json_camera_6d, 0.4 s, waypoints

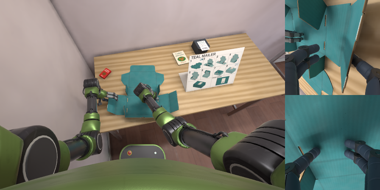R 57 37 1036, -2 28 96, -100 -5 -1, 47, tips 0 -33 145, 12 31 147, -12 31 147. L -214 34 974, 62 33 71, -78 28 56, 53, tips 0 37 146, 12 -33 146, -12 -33 147. Base. Head 0 64. Camera 1747, 0 -44 -90
{"right": {"position": [0.057, 0.037, 1.036], "rotation": [-0.048, 0.959, -0.280, -0.999, -0.053, -0.009], "gripper": 0.047, "thumb": [0.000, -0.033, 0.145], "index": [0.012, 0.031, 0.147], "middle": [-0.012, 0.031, 0.147]}, "left": {"position": [-0.214, 0.034, 0.974], "rotation": [0.010, 0.901, -0.434, -0.784, 0.277, 0.556], "gripper": 0.053, "thumb": [0.000, 0.037, 0.146], "index": [0.012, -0.033, 0.146], "middle": [-0.012, -0.033, 0.147]}, "base": [0.000, 0.000, 0.000], "head": [-0.001, 1.117]}

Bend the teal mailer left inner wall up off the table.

{"right": {"position": [0.059, 0.047, 1.050], "rotation": [-0.048, 0.957, -0.286, -0.998, -0.058, -0.028], "gripper": 0.056, "thumb": [0.000, -0.038, 0.147], "index": [0.012, 0.037, 0.149], "middle": [-0.012, 0.031, 0.147]}, "left": {"position": [-0.150, 0.006, 0.923], "rotation": [0.002, 0.900, -0.435, -0.699, 0.312, 0.643], "gripper": 0.050, "thumb": [0.000, 0.033, 0.145], "index": [0.012, -0.033, 0.146], "middle": [-0.012, -0.033, 0.146]}, "base": [0.000, 0.000, 0.000], "head": [-0.001, 1.117]}
